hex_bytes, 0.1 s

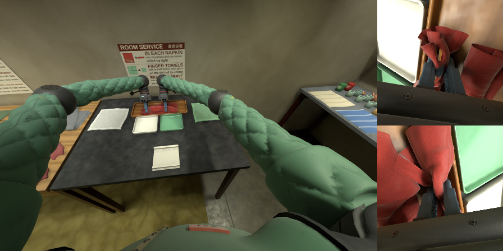R -169 612 745, 6 87 -50, 9 -50 -86, 12. L -310 609 728, 6 87 -50, -8 50 86, 15. Base. Head -7 46. Camera 1440, 0 73 69, 100 0 0

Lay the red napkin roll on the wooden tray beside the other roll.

7F78137FA800800800D477FF7EB8018057F67F5BA1800800800800800
